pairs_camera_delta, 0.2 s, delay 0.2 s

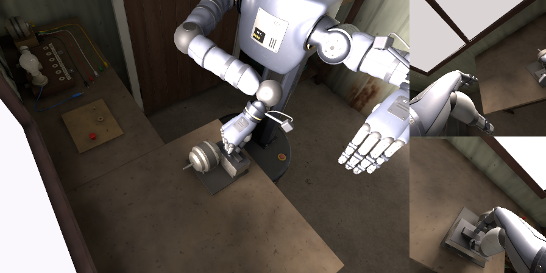R 93 50 889, -5 59 81, -82 44 -38, 7, tips 15 31 124, 16 59 126, 7 45 63, -10 42 57, -22 41 52. L 332 17 602, -5 58 81, 71 -55 44, 96, tips 15 12 123, 21 -106 124, 4 -106 125, -13 -107 122, -28 -104 102. Base. Camera 1652, 5 -58 -81

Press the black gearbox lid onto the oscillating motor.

R: position x=+1 y=-2 z=-2 rotation rx=+0.4 ry=+0.0 rz=-0.1 grip=+7 thumb thumb_x=+0 thumb_y=-6 thumb_z=+0 index index_x=-1 index_y=+5 index_z=+0 middle middle_x=+0 middle_y=+0 middle_z=+0 ring ring_x=+0 ring_y=+0 ring_z=+0 little little_x=+0 little_y=+0 little_z=+0 | L: position x=+0 y=+1 z=-1 | base forward=+0 left=+0 turn_left=+0.0
